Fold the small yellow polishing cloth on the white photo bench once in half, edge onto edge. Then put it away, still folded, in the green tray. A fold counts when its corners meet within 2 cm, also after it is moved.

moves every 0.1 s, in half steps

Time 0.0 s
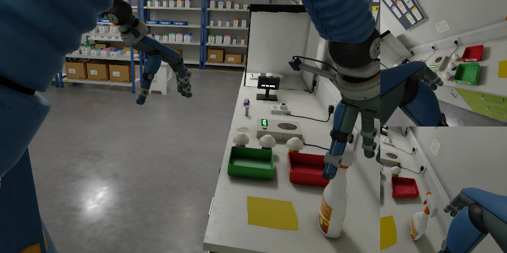C521 R597584418500600500584500555153t526483696i537667699m507668700r478668694e500452346 L479577524500600500416500445153t527517696i537333698m507332700r478331694e345477519

R499498496 L499496496
Li499500500m500503500
Li497500500m500531498r500517502
L498496498i493500499m501569477r500566490
R498496498 Li492500499m503583440r502592454
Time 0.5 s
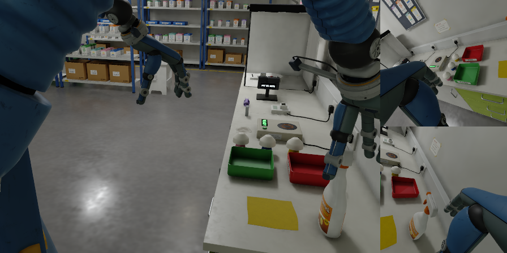C521 R597585418500600500584500555153t526483696i537667699m507668700r478668694e500452346 L479577524500600500416500445138t527517696i533333698m507373693r478362694e345477519

Li494500499m503557435r504574417
Li497500500m502522456r504531430
Lm501505484
Lm500502490r500500491
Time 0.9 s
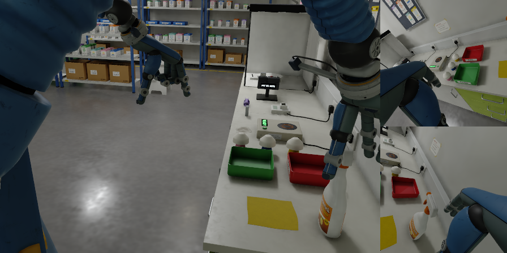C521 R597584419500600500584500555153t526483696i537667699m507668700r478668694e500452346 L479577524500600500416500445111t527518696i527333697m510429628r482435611e345477519

Lt500499500m500500493
L509504488500504500500t500491502i500508502
L522514472500510500500t500485502i500511502
L541528449500518502500t500487501i499511501
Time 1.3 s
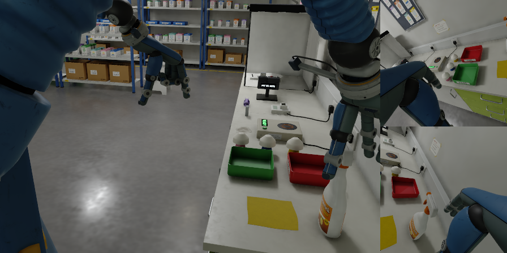C521 R597584419500600500584500555153t526483696i537667699m507668700r478668694e500452346 L480578522500600500415500447098t526510698i527342700m510430620r482436607e347476519

R501498496 L557542430502526502500i499513500
L570550421502532502500i500512500e603500505
L573556415500532502500i500505500e607510506
L573556415498532500500t500496498i500503500
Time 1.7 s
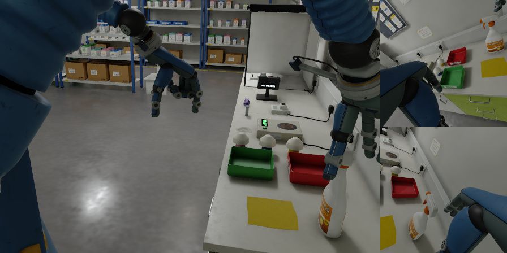C521 R598584418500600500584500555153t526483696i537667699m507668700r478668694e500452346 L490585512497600500408497460082t527501699i527356700m510430620r482436607e363475519

L573558415498532500500t500499500i500504500r500500499
L572560417498532498500t500490501i501513500m500501496r500499496
L572562417498532498500t500498500i500501500m500501500r500500499e613530497
L574564419498530498500t500490500i500505500m500500498r500500499e613540497
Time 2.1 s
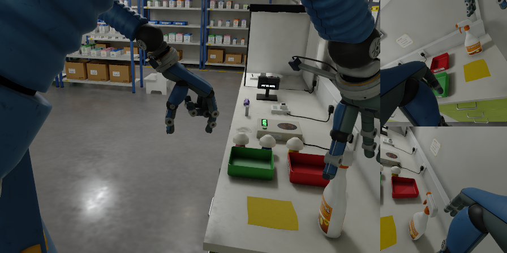C521 R597584418500600500584500555153t526483696i537667699m507668700r478668694e500451346 L504598496494600501402495481071t527494699i527364700m510430618r482435604e382476517

L574566421498530498500t500499500i500493500m500500502r500500502e611546495
L573570425498528498500i500495500r500500502e612550491
L572572427498526498500e611556486
L572574431498524498500e608562484
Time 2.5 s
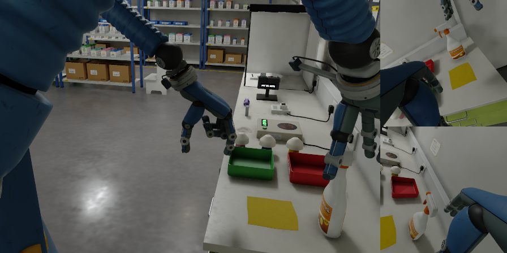C521 R598584418500600500584500555153t526483696i537667699m507668700r478668694e500451346 L517610483493600501400493499073t527493699i527358700m510430620r482435607e401483515

L571578433498524498500e604568481
L568582441498522498500e600576480
L567586444499518496500e596582479
L560584455499514496500
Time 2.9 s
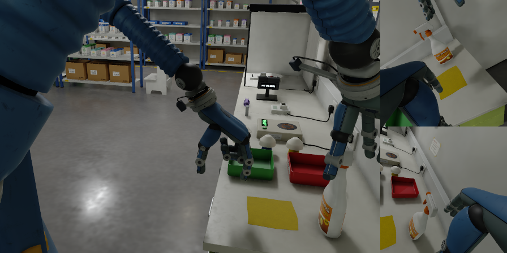C521 R598584418500600500584500555153t526483696i537667699m507668700r478668694e500451346 L528623473491600502401491511073t527493699i527358700m510430620r482435607e418494510

L550578466499510496500
L537562479
L525546489
L513528495
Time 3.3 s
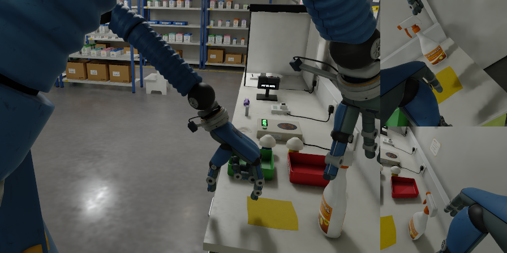C521 R598585418500600500584500555153t526483696i537667699m507668700r478668694e500451346 L537638467491600502402491518073t527493699i527358700m510430620r482435607e429503507

L506512499
hold
hold
L496498499
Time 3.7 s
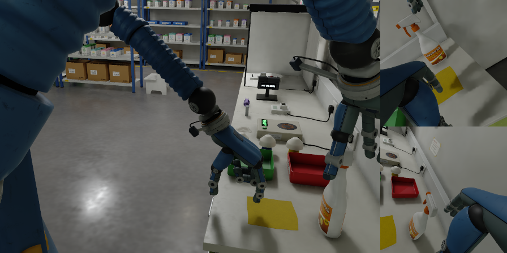C521 R598584418500600500584500555153t526483696i537667699m507668700r478668694e500451346 L538640467493600501402493517073t527493699i527358700m510430620r482435607e430504506

hold
L501504496
L508512493
L512520490
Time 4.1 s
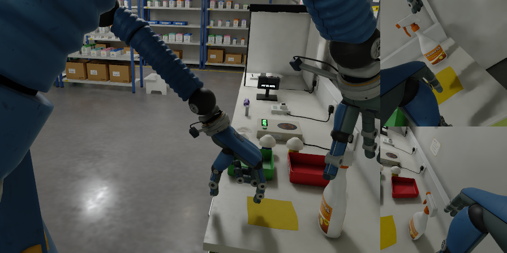C521 R598584418500600500584500555153t526483696i537667699m507668700r478668694e500451346 L539641467493600501402493517073t527493699i527358700m510430620r482435607e431505506

L516522491e524540493
L512520492e522540494
L505518495
L498516498
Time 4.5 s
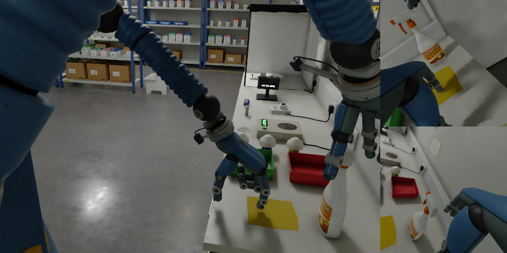C521 R598585418500600500584500555153t526483696i537667699m507668700r478668694e500451346 L542645466492600501402492517073t527493699i527358700m510430620r482435607e434509505

L498510498
L496506497
L496502497
hold
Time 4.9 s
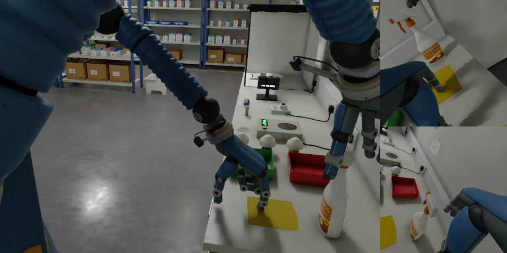C521 R598584418500600500584500555153t526483696i537667699m507668700r478668694e500451346 L542647466493600501402493517073t527493699i527358700m510430620r482435607e434510504

hold
L485502501
L473504504i500499500
L460504508500502500500
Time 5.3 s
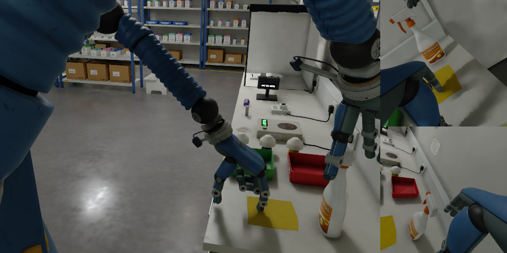C521 R598585418500600500584500555153t526483696i537667699m507668700r478668694e500451346 L541647466494600501402494517074t527493699i527356700m510430620r482435607e433509505

L449506510i500501500e477510524
L447510511499502496500e461524539
L449514508498500489500i500502500e445552556
L452516506497500483500i500503500e426580570
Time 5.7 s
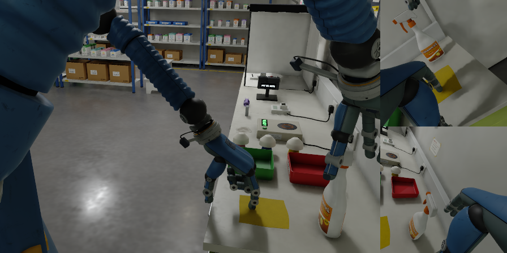C521 R598584418500600500584500555153t526483696i537667699m507668700r478668694e500451346 L534647468498600501402498518074t527493699i526355699m510430620r482435607e425512513

L448520505494502478500e406610578
L442522506493502474500e381628579
Re514516511 L441524510492502470500e371640569
L441524510492502468500i500502501e364642553
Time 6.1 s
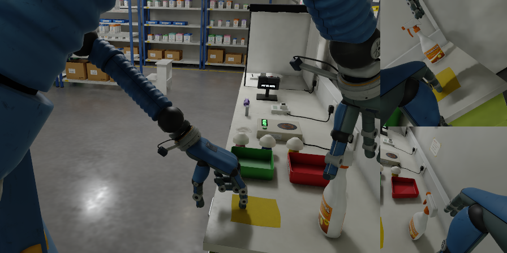C521 R598585418500600500584500555153t526483696i537667699m507668700r478668694e500451346 L526651469514599498403514519074t527493699i526357699m510430620r482435607e404533527

L449522512492502470500i500503501
L458518507493500476500
L468514508495500483500
L475512501495500485500i500502500e433584498
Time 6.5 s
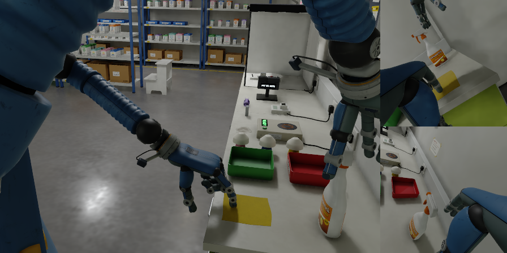C521 R597584418500600500584500555153t526483696i537667699m507668700r478668694e500451346 L520653471530595495407530519074t527493699i526357700m510430620r482435607e384553532

L478512499497502487500e430594492
L475512503497502487500e424604484
L474512505497500485500e425602478
L474512509497498485500e426596474
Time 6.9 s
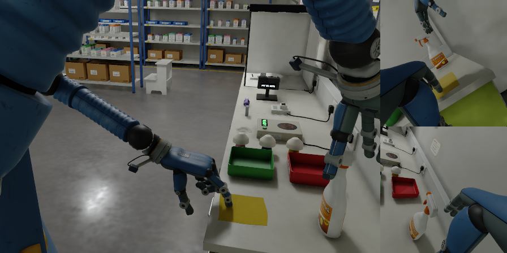C521 R597584418500600500584500555153t526483696i537667699m507668700r478668694e500451346 L517655471537593492409538519074t527493699i526357700m510430620r482435607e370569531

L476512505497500485500i501503500e431592469
L476512507497500485500e434586466
L476512505497500485500e436580462
L474514507497498483500e435580458
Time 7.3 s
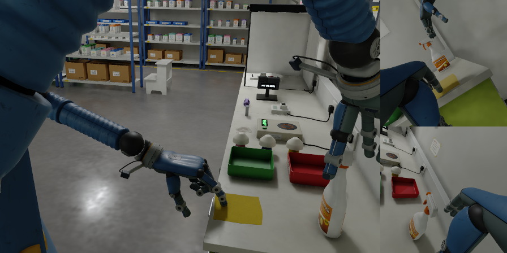C521 R597584418500600500584500555153t526483696i537667699m507668700r478668694e500452346 L513656472545589490413546519073t527493699i527358700m510430620r482435607e357583526

L474514507498498481500e436576454
L472516508498500481500e438572452
L472516506496500479500
L474518507497498477500i500502500
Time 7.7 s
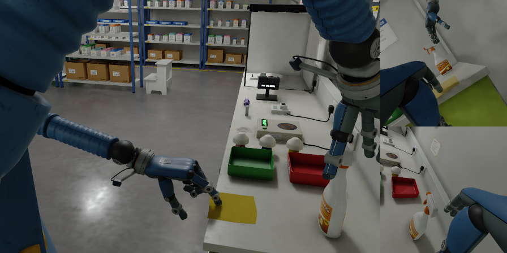C521 R597584418500600500584500555153t526483696i537667699m507668700r478668694e500452346 L510658473554583488419555518073t527493699i527358700m510430620r482435607e345595518

L479514504496498479500
L487506501
L496496501498498489500i500501500
L502490498497500485500
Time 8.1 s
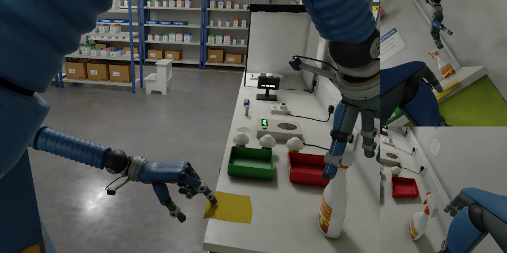C521 R597584418500600500584500555153t526483696i537667699m507668700r478668694e501452346 L507659474564576486426565516073t527493699i527359700m510430620r482435607e338603511

L503490496497500483500i500499500
hold
hold
Li500499500
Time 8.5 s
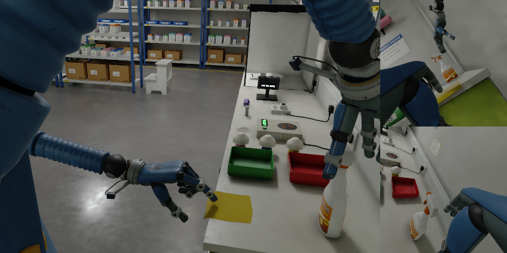C521 R597584418500600500584500555153t526483696i537667699m507668700r478668694e500452346 L508658474569571485431571515073t527493699i527358700m510430620r482435607e336607507

hold
L498496498
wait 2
L499494496
L497492495
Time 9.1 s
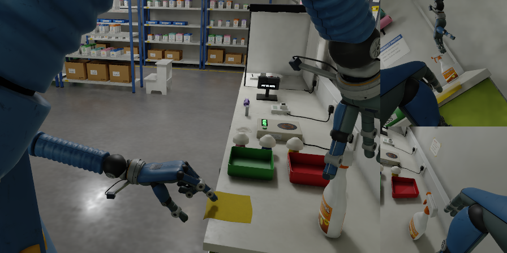C521 R597584418500600500584500555153t526483696i537667699m507668700r478668694e500452346 L508658474569571485431571515073t527493699i527357700m510430620r482435607e336607507

hold
hold
hold
L503498496499500496500t500501499i500503500
L505498495500498492500t500498499i500506500e510514490
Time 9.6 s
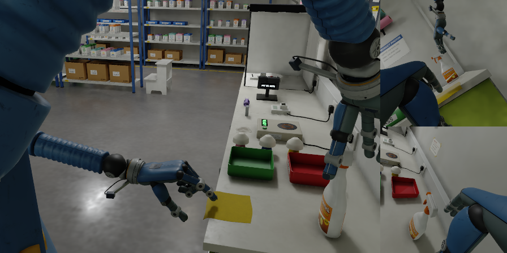C521 R597584418500600500584500555153t526483696i537667699m507668700r478668694e500452346 L508657474569571485431571515073t527493698i527358700m510430620r482435607e336607507

L506498493498498489500t500496500i500506500
L508498493498498489500t500494500i500506500
L507498495498498489500t500494500i500506500
L507498495498500489500i500506500
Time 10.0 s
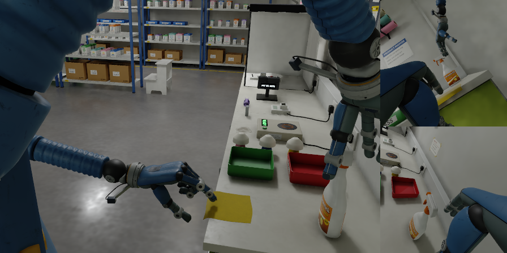C521 R597584418500600500584500555153t526483696i537667699m507668700r478668694e500452346 L509657473574566485436575513063t527488698i527366700m510430620r482435607e336610504

L506496493498500489500t500495500i500505500
L506496493498500489500t500495500i500505500
L506496493498498489500t500495500i500505500e514512491
L506496493498498489500t500495500i500505500
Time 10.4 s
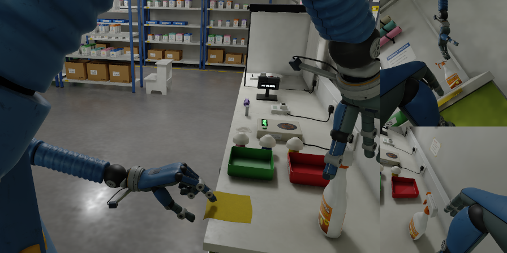C521 R597584418500600500584500555153t526483696i537667699m507668700r478668694e500452346 L511657472578560484441580512054t527482698i527373700m510430620r482435607e337613502

L508496493498498489500t500495500i500505500
L508496493498500489500t500496500i500505500e519510498
L508496493498500489500t500496500i500505500e520506500
L505496495500498490500t500496500i500504500e520504502
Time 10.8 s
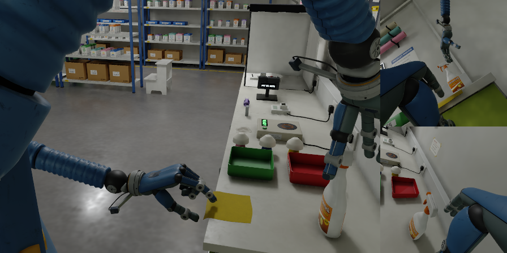C521 R597585418500600500584500555153t526483696i537667699m507668700r478668694e500452346 L512656472582554484447584511046t527476698i527379700m510430620r482435607e339615501

L505496495500498490500t500495500i500504500
L506494493498500489500t500495500i500504500
L505494495498500489500t500494500i500504500
L506494493498500491500t500494500i500504500e522504503
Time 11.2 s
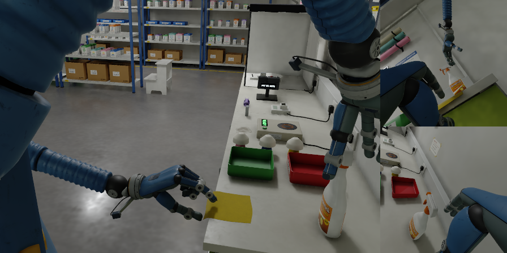C521 R597584418500600500584500555153t526483696i537667699m507668700r478668694e500452346 L513656471586549483452587510037t527470698i527383700m510430619r482435607e341616500

L506494493498498491500t500493500i500505500e524502503
L505494495498498489500t500493500i500505500
L505494495498500489500t500494500i500505500
L503494495500500490500t500495500i500505500e526504503
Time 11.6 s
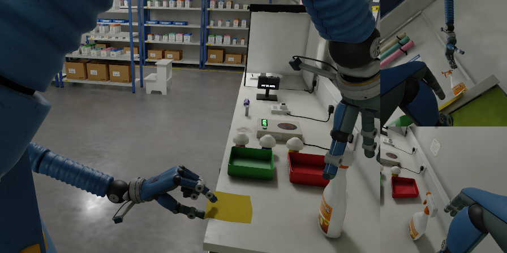C521 R597584418500600500584500555153t526483696i537667699m507668700r478668694e500452346 L515655470589543483458590508026t527462698i528388700m510430619r482435607e343616500

L505494495500500490500t500496500i500505500
L506494493498500489500t500496500i500505500e528502504
L505494495498500491500i500505500e528502502
L503494495498500491500t499496500i500505500e526500503
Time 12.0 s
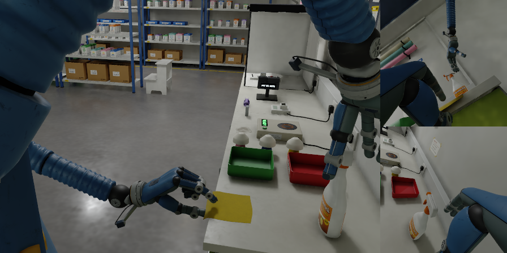C521 R597584418500600500584500555153t526483696i537667699m507668700r478668694e500452346 L516654470591537483464593507019t527457698i528394700m510430619r482435607e347617500

L501490496i500505500e521496506
L499490496t500496500i501505500e516492512
L498488498t500496500i500506500e513488515
L496490497500500500500t500496500i501505500e511488515
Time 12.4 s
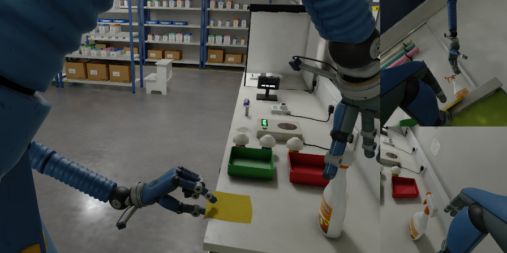C521 R597584418500600500584500555153t526483696i537667699m507668700r478668694e500452346 L516653470592534483466594506011t526452698i529400700m510430620r482435607e348615502

L496490499t500496500i500506500e511488515
L496490499t500496500i501506500e511488515
L496490497t500496500i501506500e510490512
Lt500496500i501506500
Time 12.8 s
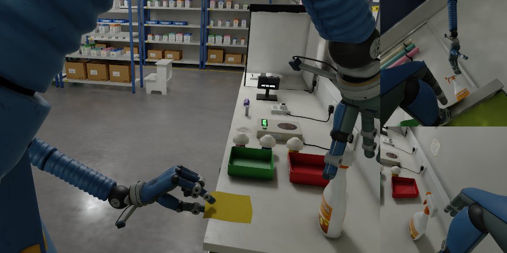C521 R597584418500600500584500555153t526483696i537667699m507668700r478668694e500452346 L515652470593534483466594506003t527448698i530407700m510430620r482435607e348613504

L496492497t500496500i501506500
Lt499496500i500506500
Lt499496500i500506500
L496496497t500495500i501506499
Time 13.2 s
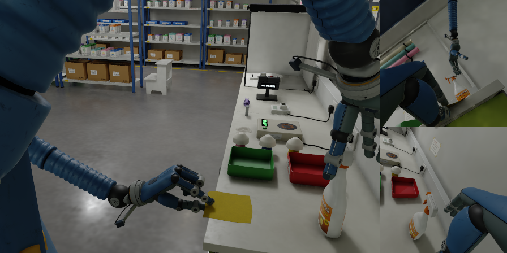C521 R597584418500600500584500555153t526483696i537667699m507668700r478668694e500452346 L515651470592534483466594506000t526442698i530415701m510430620r482435607e348613505

Lt501495500
Lt500494500
L498496498t500498499i500502499
Lt501494498i501507498m500500499r500500498
